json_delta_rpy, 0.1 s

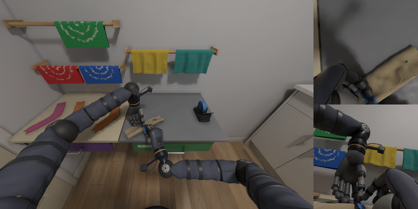R 510 63 833, 76 55 -36, 50 -13 86, 8, tips 15 30 124, 15 63 125, 6 43 74, -10 40 66, -21 39 59. L 547 83 837, -56 -36 -75, -63 -40 67, 8, tips 15 -35 124, 21 -58 126, 3 -59 126, -12 -59 122, -28 -61 109. Base. Head 0 39. Camera 136 0 1318, 78 0 -63, 0 -100 0

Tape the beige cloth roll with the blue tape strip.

{"right": {"position": {"x": -0.5, "y": -0.5, "z": -0.3}, "grip": 0.08}, "left": {"grip": 0.10}}
